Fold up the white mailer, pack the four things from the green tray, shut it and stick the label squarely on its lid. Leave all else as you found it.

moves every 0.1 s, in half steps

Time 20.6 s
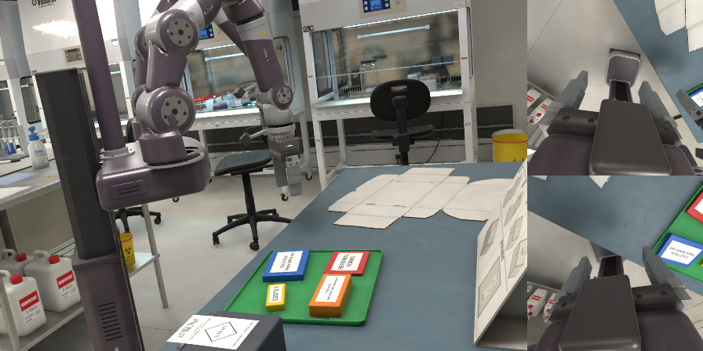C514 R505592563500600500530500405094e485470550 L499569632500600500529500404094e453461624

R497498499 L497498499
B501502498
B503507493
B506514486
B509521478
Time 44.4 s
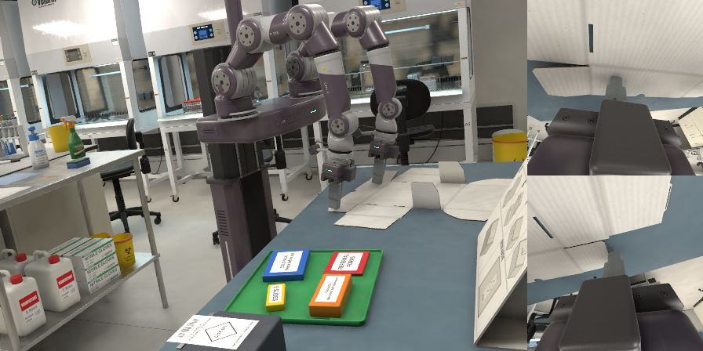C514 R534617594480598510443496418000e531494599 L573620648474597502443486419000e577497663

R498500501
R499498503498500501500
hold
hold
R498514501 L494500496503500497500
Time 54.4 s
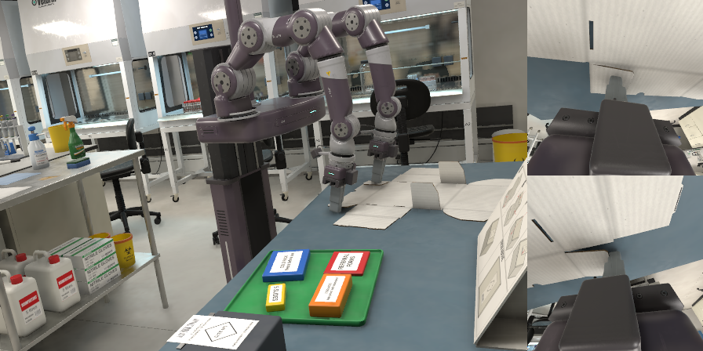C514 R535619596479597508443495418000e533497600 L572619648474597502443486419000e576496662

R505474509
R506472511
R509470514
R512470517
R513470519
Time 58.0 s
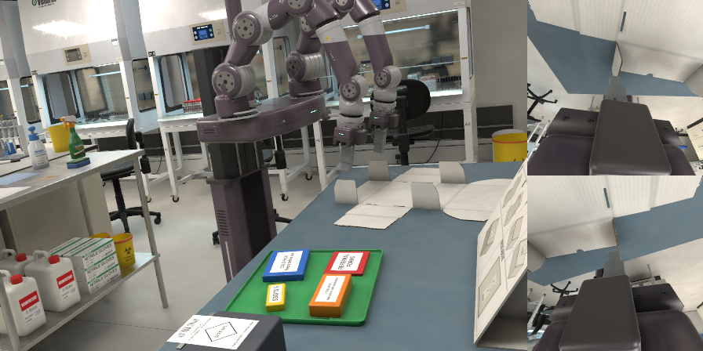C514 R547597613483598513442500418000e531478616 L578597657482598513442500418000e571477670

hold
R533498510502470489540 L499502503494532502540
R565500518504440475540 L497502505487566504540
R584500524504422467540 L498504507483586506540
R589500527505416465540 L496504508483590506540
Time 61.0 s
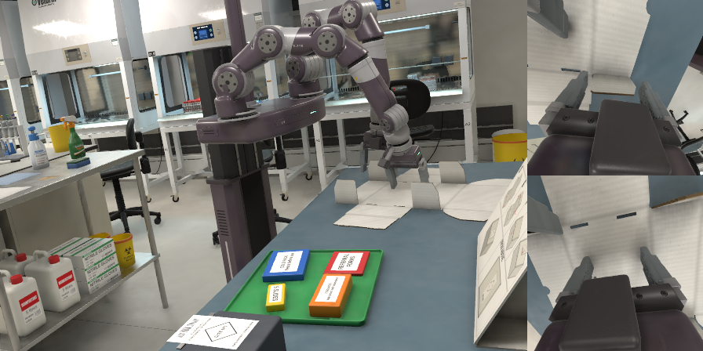C514 R595619628520594528582500442087e546508620 L577616659487599505419486557094e575491668

hold
R501514504 L507504496
R504518505 L516508490
L517502488500502500500
L516494490498502501500
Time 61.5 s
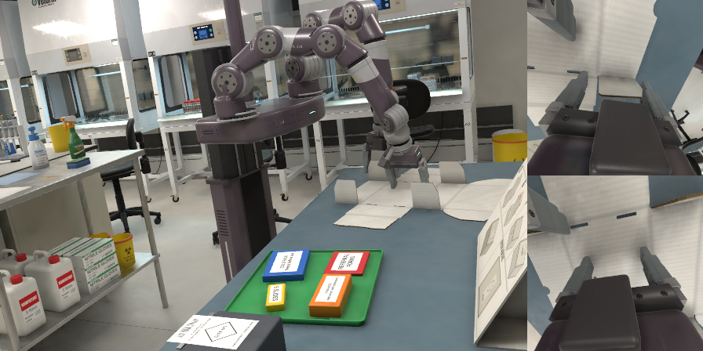C514 R595619628520594528582500442087e547508621 L579616657487599505420486558094e577492667

L514484491
L514478491496500501500
L516472490494500500500
L520468489492500501500
L526466483491498499500
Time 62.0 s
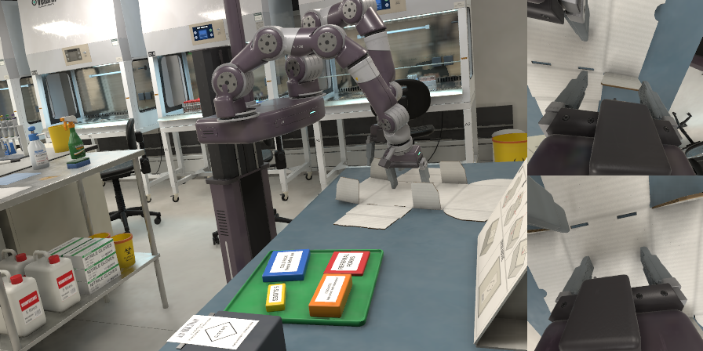C514 R595619628520594528581500442087e547508621 L583610655486599501420488559094e577487670

L529466480491498497500
L535470478489498498500
L538472475488500496500
L537478477491500497500
L538480475492498494500
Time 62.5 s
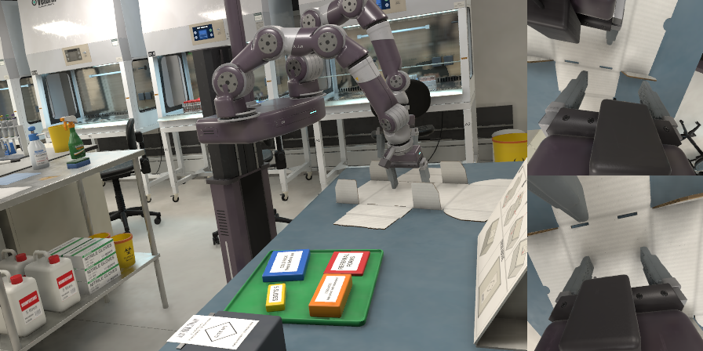C514 R595619628520594528581500442087e547508621 L591602649488599492419495559094e577483674

L538486475494498494500
L539490472496498493500
L538496475496500495500
L538502475496500493500
L535506478496498493500
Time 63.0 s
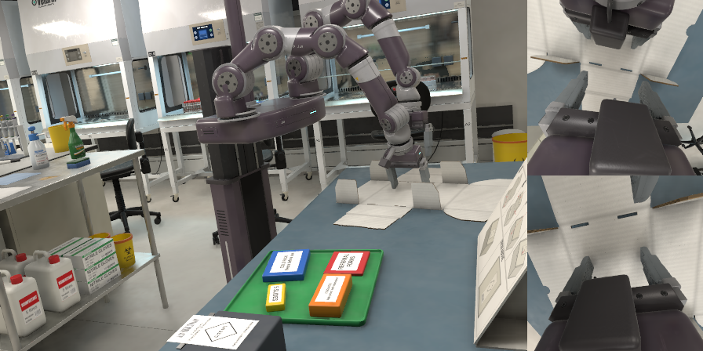C514 R595619628520594528581500442087e547508621 L601601642494599488419502558094e579484674

L529510480496498495500
L523514486497500497500
L514516491497500497500
L505510496
L502502499
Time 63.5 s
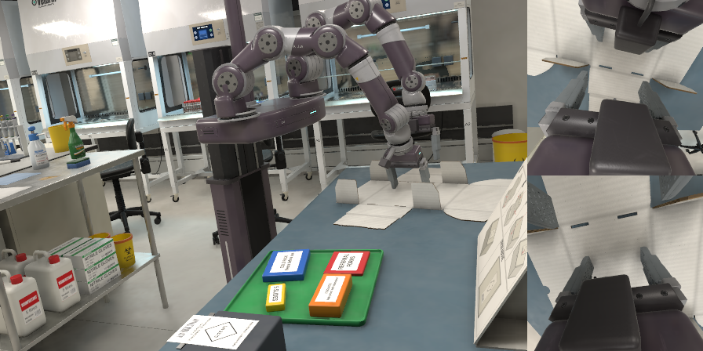C514 R595619628520594528581500442087e547508621 L605604639496599486418505557094e581488672

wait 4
L501502502
hold
hold
hold
L487478511504500501500
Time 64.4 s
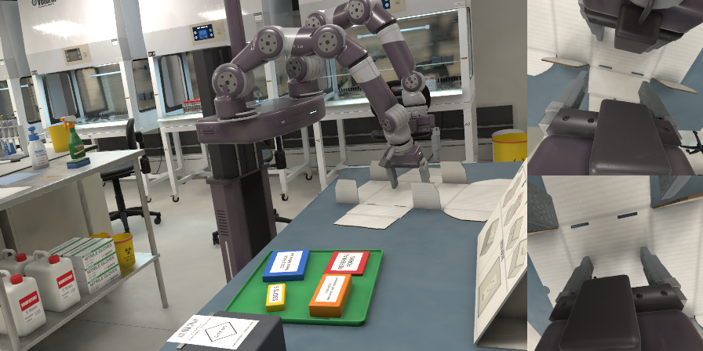C514 R595619628520594528581500442087e547508621 L605605640496599486418505557094e581488672

L467462522507500502500
L434470541514502504500
L405492562521504506500
L393508570525504504500
L402516565523502505500
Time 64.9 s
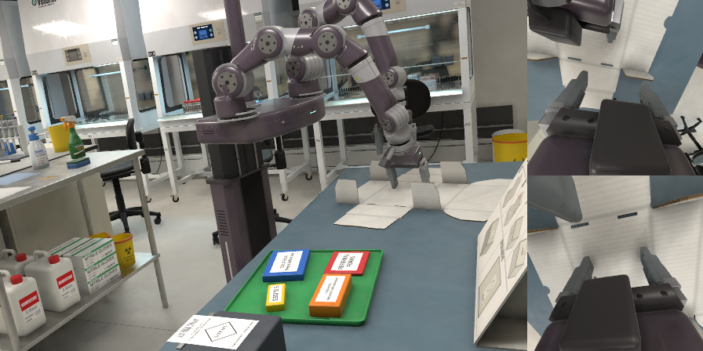C514 R595619628520594528581500442087e547508621 L587600651494600499419496559094e572479673

L435536545515500506500
L473558520508500504500
L494566506
L499560503
L501536502
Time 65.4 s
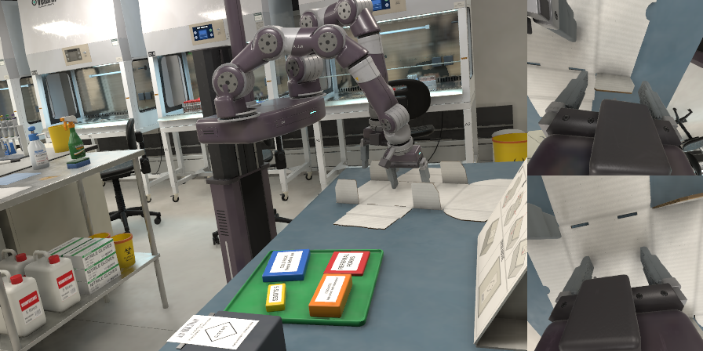C514 R595619628520594528581500442087e547508621 L578613657492599507420489559094e573489667

L500514500
L500502500
hold
hold
hold
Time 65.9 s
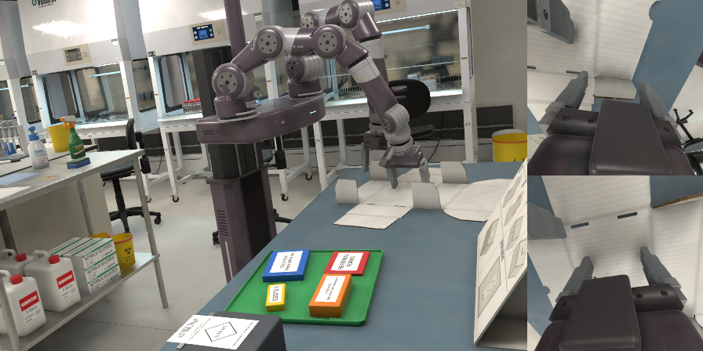C514 R595619628520594528581500442087e547508621 L578615657492599507420490559094e573490666

L509502497
L515504493498500501500
L515496493
L511488494
L511482494
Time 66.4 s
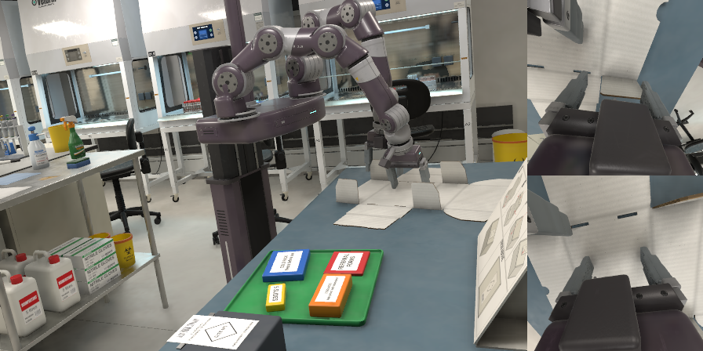C514 R595619628520594528581500442087e547508621 L581614655491599506420490559094e574490667

L508482493
L510482492499500498500
L512482492
L513482489497500497500
L513482489
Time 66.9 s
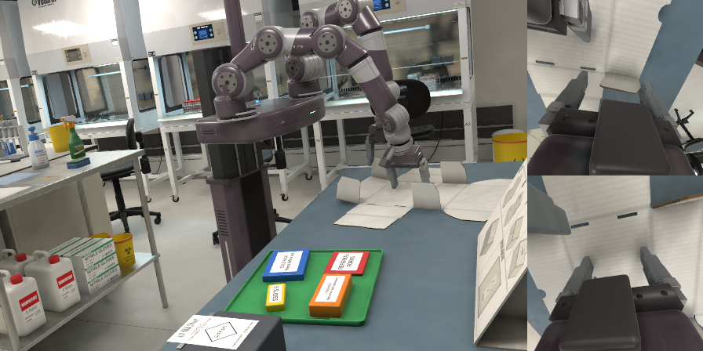C514 R595619628520594528581500442087e547508621 L583609654492600505420491559094e574487668

L515484489497500497500
L515486489
L513492489499500496500
L510496492
hold
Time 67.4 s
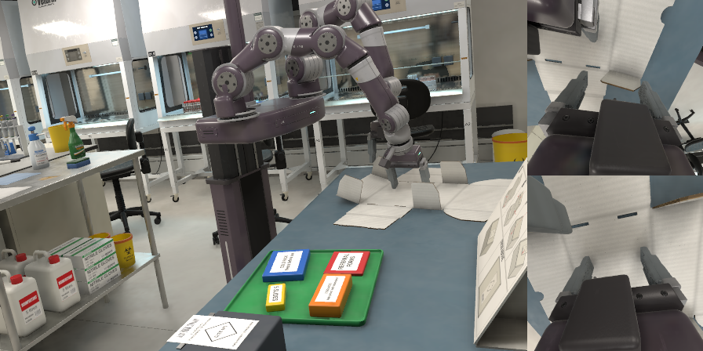C514 R595619628520594528581500442087e547508621 L584607653493600506419491559094e573485669

hold
L515496489497500497500
L525490481496500495500
L532486475494500494500
L533488474494500494500
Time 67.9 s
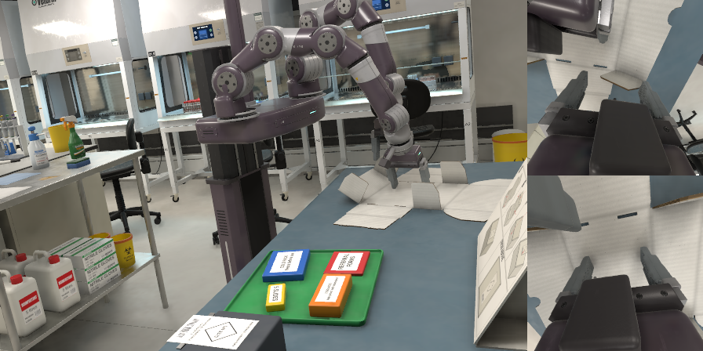C514 R595619628520594528581500442087e547508621 L587604650494600504419493559094e573484669

L536490475494500494500
L536494475496500493500
L534498476495500491500
L532502476
L524504483494500494500
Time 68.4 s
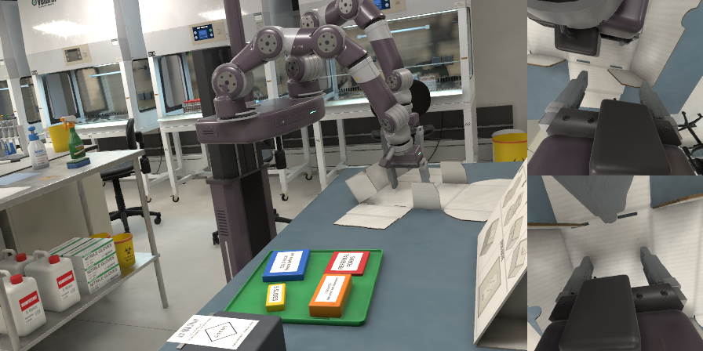C514 R595619628520594528581500442087e547508621 L595602645498600502419497559094e574483669

hold
hold
hold
L518508490496500495500
L529510480495500491500
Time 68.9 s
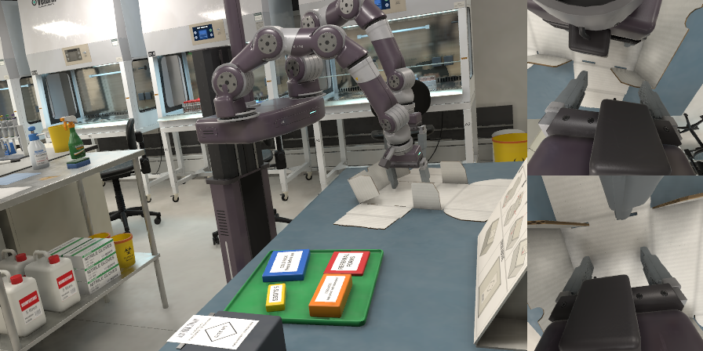C514 R595619628520594528581500442087e547508621 L597601643499600500419499559094e575484669

L534512476493500492500
L529516480493500492500
L526518483
L520518489
L511514494
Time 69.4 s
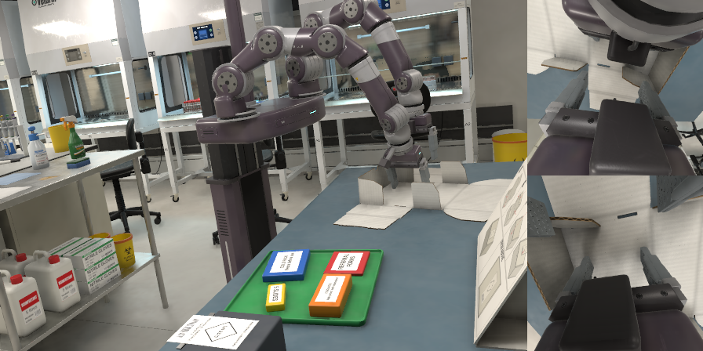C514 R595619628520594528581500442087e547508621 L603603638502600498419503559094e577487668

hold
L504510499496500495500
hold
hold
R501492504501500502463
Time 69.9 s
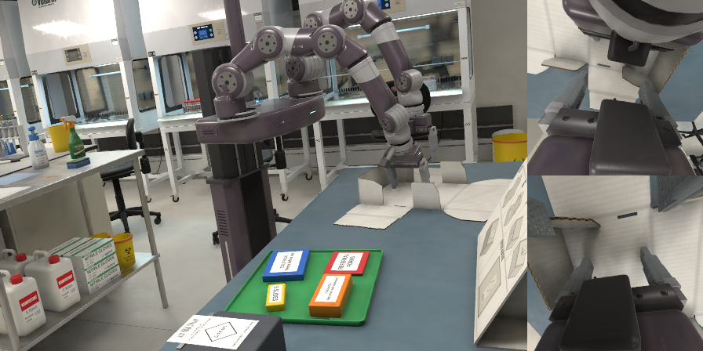C514 R595619628520594528581500442087e547508621 L603603638503600498419503559094e577487668

R498466501499502503500e497492503 Le504500492
R478438484488502508500
R444424471476500517500
R421420461468500524500
R415424461467500526500
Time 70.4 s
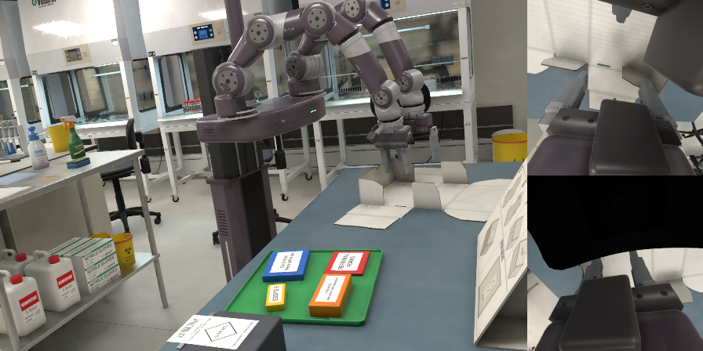C514 R584603622509599511581500441050e541492623 L604603638502600498419503559094e578487667

R406442479475500521500
R400468498484500514500
R413502510492500509500
R439530512
R469546508
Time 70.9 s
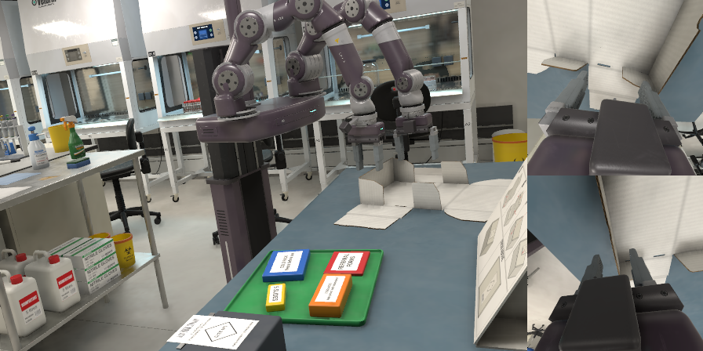C514 R564602622500600501581500441050e535481627 L604603638503600498419503559094e578487667

R486548503
R496534501
hold
hold
R498500501
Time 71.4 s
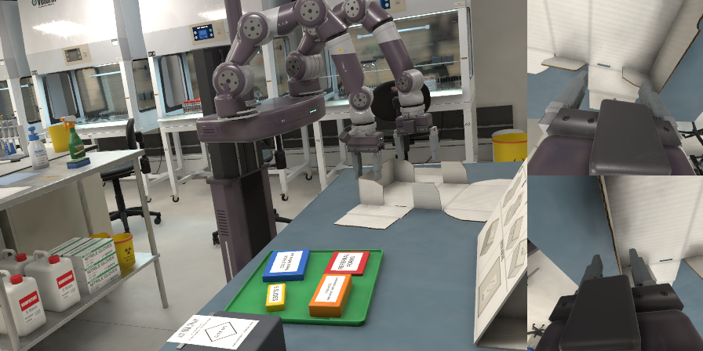C514 R564607622500600501581501441050e537486626 L604603638502600498419503559094e578487667

hold
hold
R519498525513500489479
R538498550528500478500
R550496561535500471500
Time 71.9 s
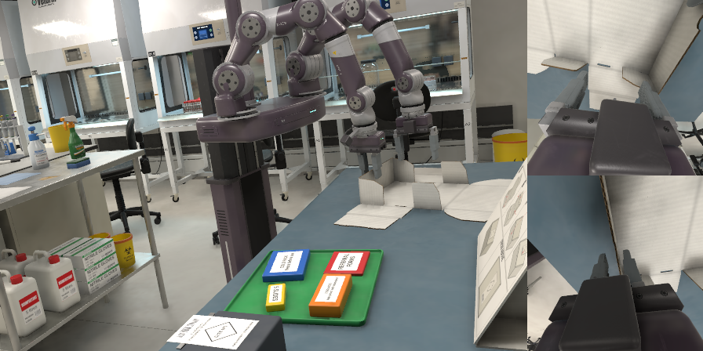C514 R568607628509599513581501441029e536487626 L604603638502600498419503559094e578487667

R556496566540502468500
R548494555535500471500
R530494532521500482500
R513496513
hold
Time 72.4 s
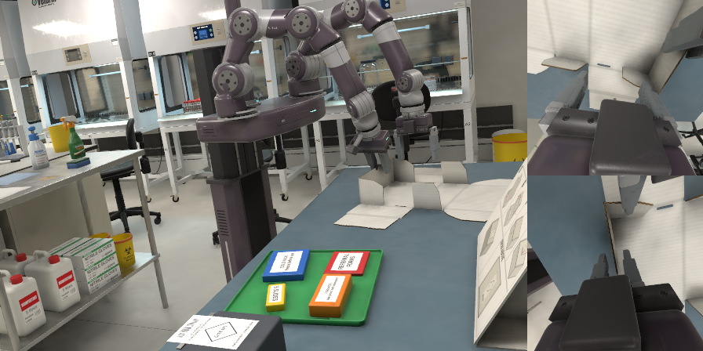C514 R577607638523592532581500441029e531493626 L604603638502600498419503559094e578487667

hold
hold
R499498504501500497471
R501498508
hold
L502506499
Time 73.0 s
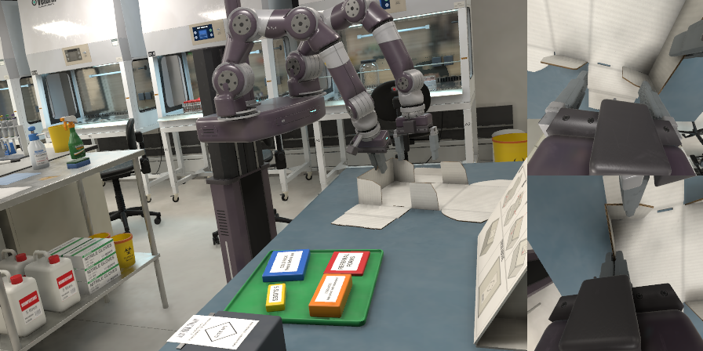C514 R577607638524591533581500441006e530494626 L604603638502600498419503559094e578487667

L512488492
L531470479499500496500
L563474455500500500500
L587492439503500503500
R498504501 L590514436503500503500
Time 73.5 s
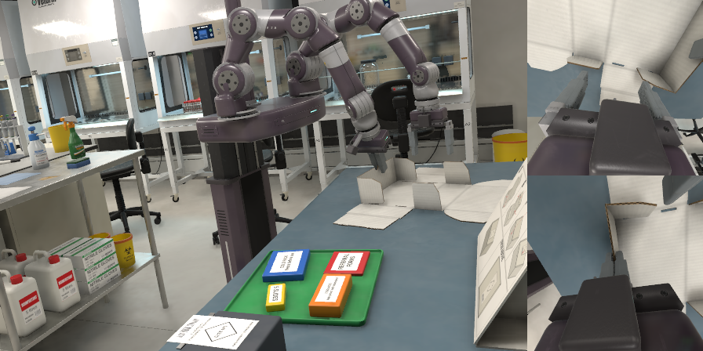C514 R577606639525591532580499441006e530493626 L615599630501600499419502559094e582491666

R498508501 L575530447501500504500
L539548472
L508560493499500498500
L489552506
L482530510
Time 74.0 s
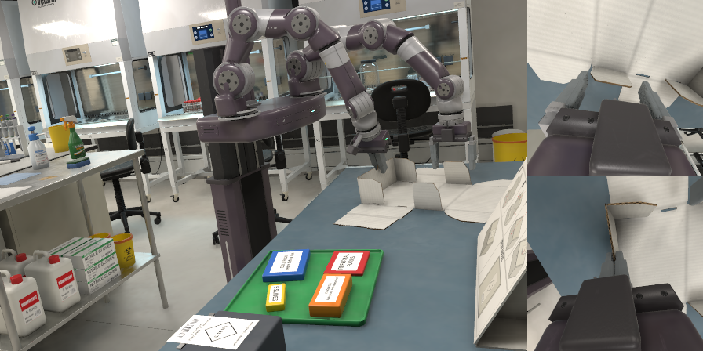C514 R577607638525591532581499441006e530494626 L624611624500600500419500559094e587508661

L481504513
L480490515
L479482518
L477480518
L477480518
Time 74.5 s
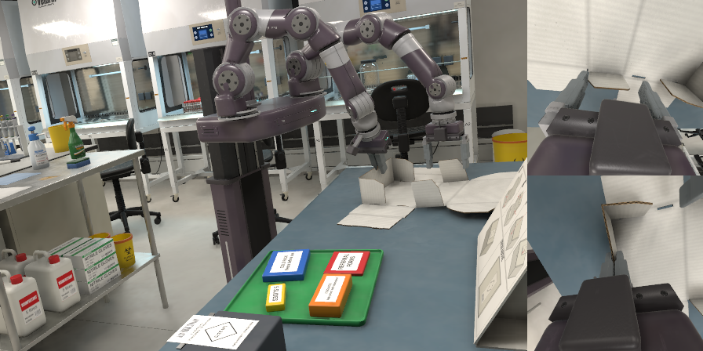C514 R577607638524591533581500441006e530494626 L620609626501600499419501559094e586502663

L476480517
L476482517
L476484517
L483490512
hold
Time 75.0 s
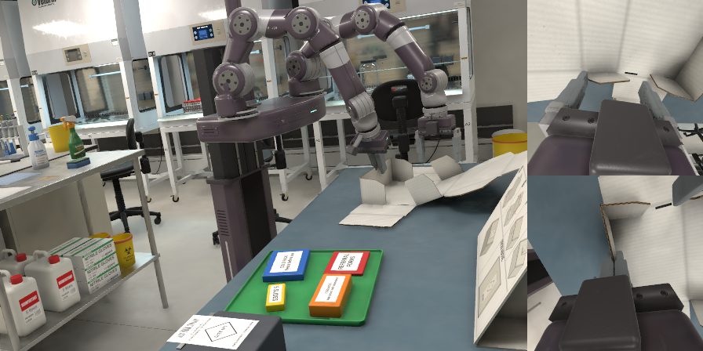C514 R577607639524591533581500441006e530494626 L617605629501600499419502559094e583496664

L493500504
hold
hold
L484496510501496502500
L473492515501492502500
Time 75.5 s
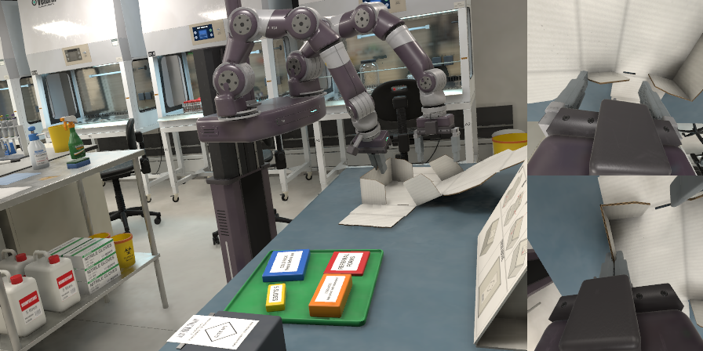C514 R577607638524591533581500441006e530494626 L615604630501600499418502557094e583495664

L467490522
L463490527
L460492531
L460496531504498505500
L462500530
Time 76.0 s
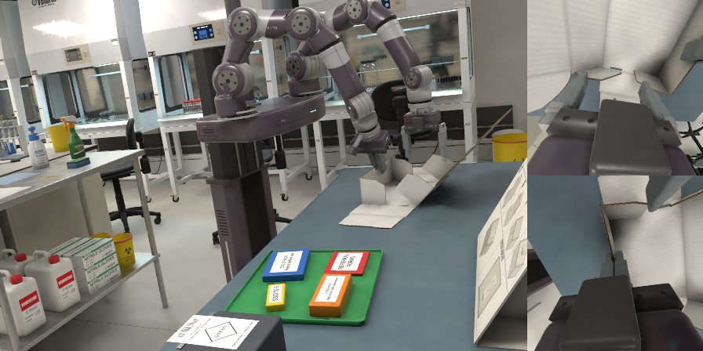C514 R576607639524591533581500441006e530494626 L608601635502600498417502555094e579488667

L467504526
L477506518
L486506513
hold
hold
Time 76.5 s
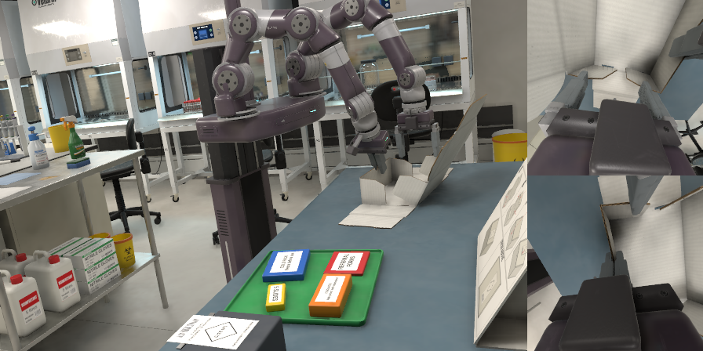C514 R576607639524591533581500441006e531494626 L604601638501600499417502555094e578486668

hold
L487510513
L481514519
L483514518
hold
hold
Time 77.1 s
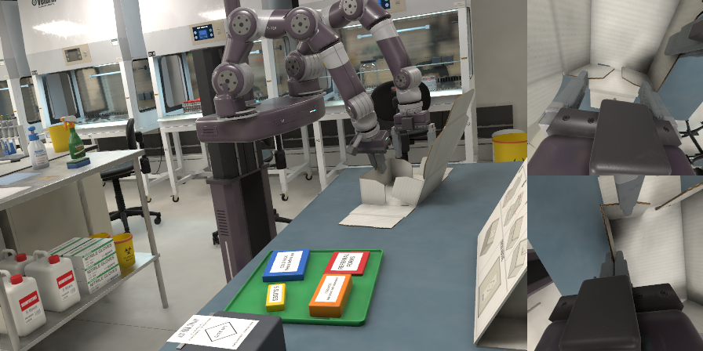C514 R576607639524591533581500441006e531494626 L602601640502600498417503555094e577485668

hold
L496514508504500505468
L494518508
L493520511
L494516508
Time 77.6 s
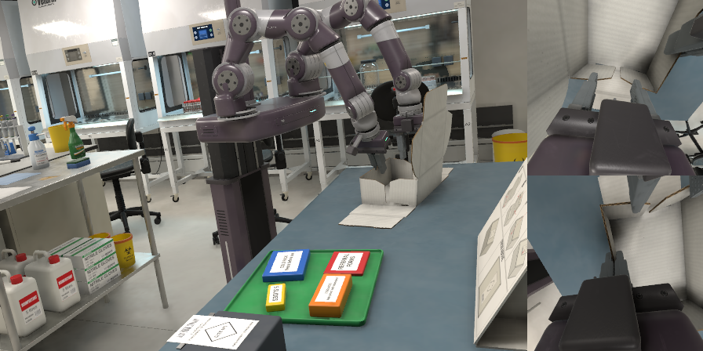C514 R576607639524591533581500441006e531494626 L602603641501600499417502556061e577485668

L494520508
L496522508
L500520506
hold
hold
hold
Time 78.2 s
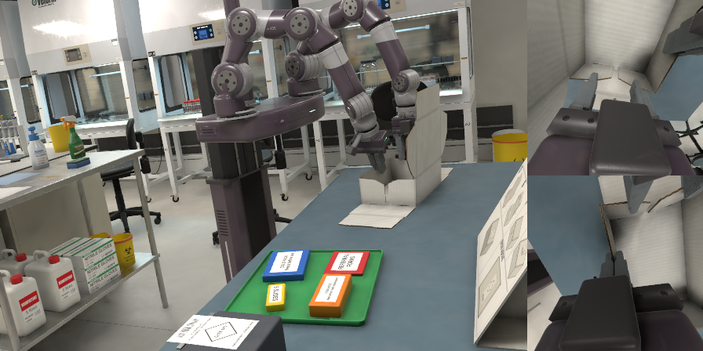C514 R576607639524591533581499441006e531494626 L601603642501600499417502556060e577486668

R504504499500502500540
R504504499500502500540
R504504499502500499540
R504500499502500499520
R504500499500500500500
